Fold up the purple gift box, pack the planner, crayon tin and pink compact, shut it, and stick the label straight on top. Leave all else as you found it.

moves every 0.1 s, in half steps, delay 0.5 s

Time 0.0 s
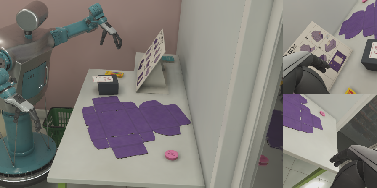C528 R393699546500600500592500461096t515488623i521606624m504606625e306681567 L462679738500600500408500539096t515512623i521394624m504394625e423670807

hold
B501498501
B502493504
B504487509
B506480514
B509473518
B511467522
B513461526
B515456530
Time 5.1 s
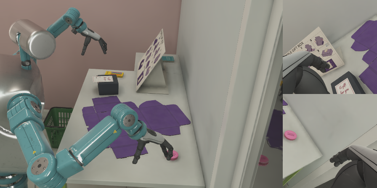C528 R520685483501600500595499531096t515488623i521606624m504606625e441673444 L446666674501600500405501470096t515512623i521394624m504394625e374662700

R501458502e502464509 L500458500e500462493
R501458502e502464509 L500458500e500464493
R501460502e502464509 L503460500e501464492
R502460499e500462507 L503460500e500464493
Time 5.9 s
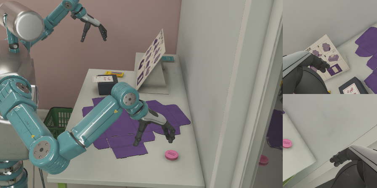C528 R519667484501600500595499531096t515488623i521606624m504606625e443660448 L446648675501600501405501470096t515512623i521394624m504394625e375647697

R501488502e498480504 L503488500e501486494
hold
L503500500498500501500
R502498499500500500500
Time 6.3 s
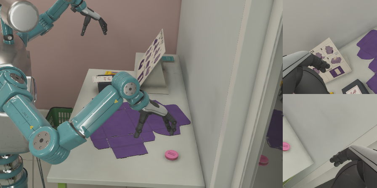C528 R520659484501600500595499531096t515488623i521606624m504606625e443652450 L447640675501600500405501470096t515512623i521394624m504394625e375639695

hold
hold
hold
Li499500500m500507500
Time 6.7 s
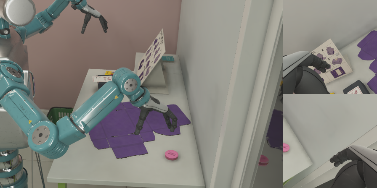C528 R520657484501600500595499531096t515488623i521606624m504606625e443648451 L447638675500600500405500470096t515512623i521394624m504394625e375636694

Li497500500m500533494
Li495500500m501556473
Li495500500m502552456
Lm503530460
Lm501509477
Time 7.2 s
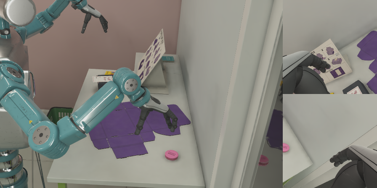C528 R520657484501600500595499531096t515488623i521606624m504606625e443648451 L447637675500600500405500470096t515512623i521394624m504394625e375636694

Lm500503491
Lm500500494
hold
hold
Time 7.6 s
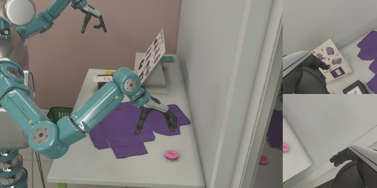C528 R520657484501600500595499531096t515488623i521606624m504606625e443648451 L447637675500600500405500470074t515512623i516395624m505453592e375636694

Ri498500500m500487500
Ri496500500m500461491
Ri495500500m501443468
Rm502452453
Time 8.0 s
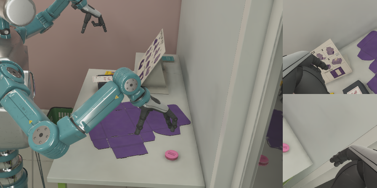C528 R520657484501600500595499531096t515488623i521606624m504606625e443648451 L447637675500600500405500470072t515512623i515395624m506457576e375636694

Ri498500500m502475459
hold
hold
Rm500500498
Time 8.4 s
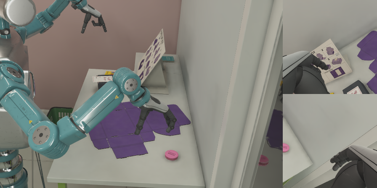C528 R520657484501600500595499531090t515488623i519605624m504580622e443648451 L447637675500600500405500470072t515512623i515395624m506456574e375636694

hold
hold
R499518528500492500500t500502500i499499500 L516528495502508499500t500498501i500506502
R500538560502484499500t500507501i499493501 L536560488500516497500t500493502i500513502
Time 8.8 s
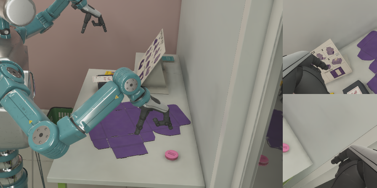C528 R520657484501600500595499531071t515488623i516605624m506543576e443648451 L447637675500600500405500470072t515512623i515395624m506456574e375636694

R501558587502476499500t500512501i500489501 L552590483499524498500t500488501i500516498
R502568602503472498500t500514500i500486499 L560604477499532496500t500488501i500512496
R499574608503468498500t500513494i500486492 L564612475498538494500t500490500i500509489
R498576610505466496500t500513487i500486485 L564614475498540494500i500511484
R498576610505466496500t501512484i501489485 L564614472500544493500t500498498i500505492
R499576608505466496500t500505491i500497493 L564610472498546491500t500495493i500503492
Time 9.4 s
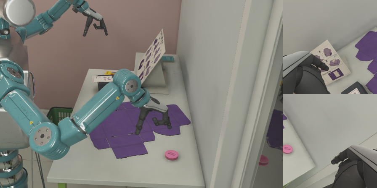C528 R520660490501600501593499536068t515490623i515603624m506543575e443650452 L451643673501600500403501475067t515510624i515400625m506456574e375639694

R499572608503466498500t500502495 L565610471498548491500t500490486i500501497
R498570610503466498500t500504498i500498500m500500499 L567610472498546491500t500489484i500501498
R499568611505464496500t500502497i501498497 L567614472500544493500t501489496i501506498m500500499
R500568610505462496500t500503500i501496498 L564618475500542493500t499504502i500501499m500501500
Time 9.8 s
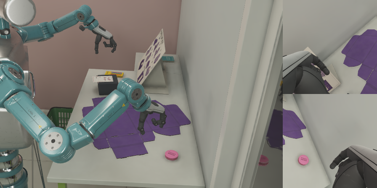C528 R520675512502600503583496556040t516508619i515583618m506543575e447660460 L464666668503600498400503500045t515497625i515418615m506456574e377650692

R500570610505462496500t500507499i501493497m500500497 L556620478498540494500t500500496
R501574607505464496500t500500499i500501500m500500501 L550618483499536496500t500495494i501504499m500500499
R500582600505464496500t500498499m500500501 L538600487501528494500t500501496i500499500m500499500
R500588590505464496500 L524578492501518494500t500501500i500500501
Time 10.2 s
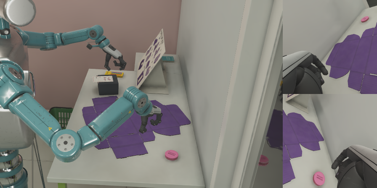C528 R520691535503600506566494575032t516515609i515579610m506543575e451669472 L478689662507600495406508534033t516487613i516422608m506456574e384661686

R499584568505468496500 L512544499500510497500t500502498i499496501m500500501
R498568544504476495500 L504516502502504499500
R497540520
R499514506
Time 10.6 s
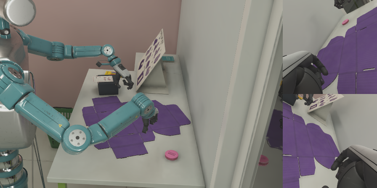C528 R520706559503599510543490590023t516520607i517573607m506543572e455674489 L490714657509599491420512559029t516484609i516424607m506457574e397670673

R500502500500500500500
L500500500
hold
R503512498 L502512499
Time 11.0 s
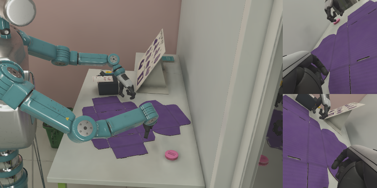C528 R520723574502599514522486597029t516516607i516578608m506543574e456675506 L493725656510599490426514566030t516484607i516423608m506456574e403671666

R510536497500498500500 L506536498500498500500
R513548498 L508548497
R508540501 L506542498
R501524502 L503524500
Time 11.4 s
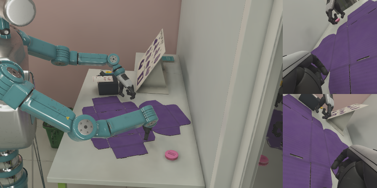C528 R520725575503599514520486597029t516516607i516578608m506543574e456675508 L493725656510599491426514566030t516484607i516422608m506456575e403671666

hold
R500512500
hold
Lt500501501
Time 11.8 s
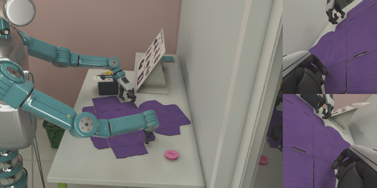C528 R522732574502599514519486597029t516516607i516578608m506543574e457674513 L494732656510599491426514565030t516484607i516422608m506456575e406672662

hold
R496506495 L495508496t500502501
R493502490 L490504490
R485500484 L484502482
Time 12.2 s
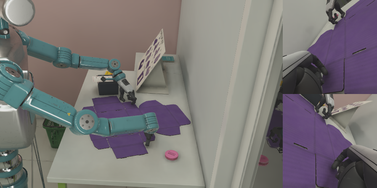C528 R522733574503599514519486597029t516516607i516578608m506543574e457673514 L494732656511599492426514565029t516483607i516422608m506456575e407672661

R479500476 L476502475
R473500471t501498500 L471504472e461516522
R470500467 L469504469
R469500466 L466504465
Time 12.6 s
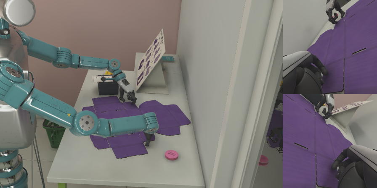C528 R521733574503599513519486597028t515517607i516578608m506543574e457674513 L494732655510599492426513565029t515483607i516422608m506456575e406672662

R469502466 L467504463t502500500
R473502471 L469504466
R476502475 L474504472
R483502480 L482504479
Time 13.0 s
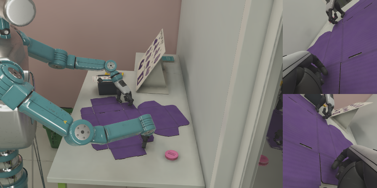C528 R517732569503599514519486597029t516516607i516578608m506543574e454679505 L490732651511599492426513566031t515485607i516422608m506456575e400676666

R490502490 L488504487t502500499
R503502500 L499504498
R513502510t500501500 L508504511
R518500517 L516504518
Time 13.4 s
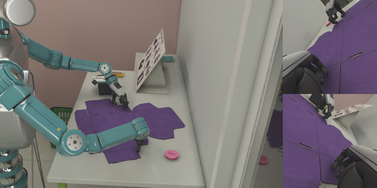C528 R510732562503599514519486597030t516515607i516578608m506543574e448684493 L483732643511599492426514565030t516484607i516422608m506456575e392679670

R518500517 L517504520
R513502510 Lt499501500
hold
R500500500 Lt498501500
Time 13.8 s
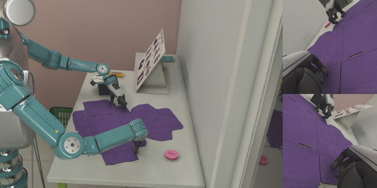C528 R510732561503599514520486597030t516515607i516578608m506543574e447684491 L482732642511599491426514566030t517484607i516422608m506456575e391679670

L501504502
Lt498501500
hold
R502500506 L503504498t498501500
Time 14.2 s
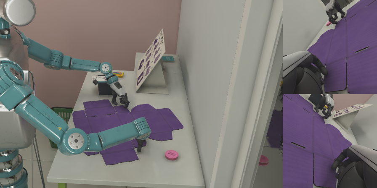C528 R512732563502599514519486597029t516516607i516578608m506543574e449682496 L485732645510599491426514565030t518483607i516422608m506456575e394678669

R506502515 L510504490
R506502518 L513504488
R504502512 L508504491
R502494506 L502496493
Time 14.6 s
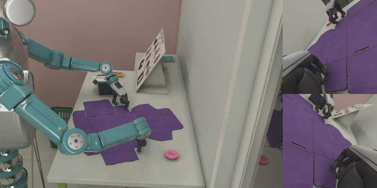C528 R512732563502599514519486597029t516516607i516578608m506543574e449683496 L485732645510599491426514565030t516484607i516422608m506456575e394678668

R499482506 L502484493t501499500
R499468508500502500500 L503468490500498500500t502499499
R497458512500506500500t501501499 L505458486500494500500
R494454522500510500500 L507454480497488500500t503498499
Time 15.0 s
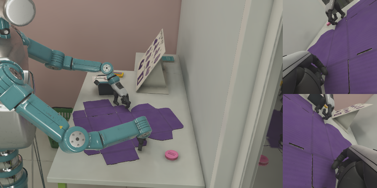C528 R513732565503599514520486597030t516516607i516578608m506543574e450682498 L487732644510599492425513565031t514485607i516422608m506456575e396678667

R493454530500514500500 L513452470497484500500t503498499
R490464543501520502500 L517462457500480500500
R485482556501526502500t502502499e497508512 L524482442500476500500t504498499
R482498569501530502500 L528500431497472500500
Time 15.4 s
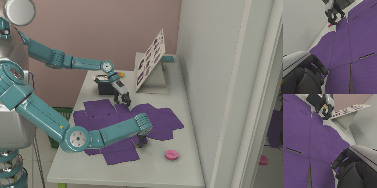C528 R514728566503599513520486597030t515515608i516578608m506543574e451681497 L487728643510599492425513565031t514485607i516422608m506456575e395677668

R481516577501532502500t503502499 L531518424497468500500t504498499
R486536571500534500500 L531540434498464501500
R492552556500536500500t501498501 L525554451500462503500t501503501
R494538545503536498500t500497501 L523536460500464497500t499503501
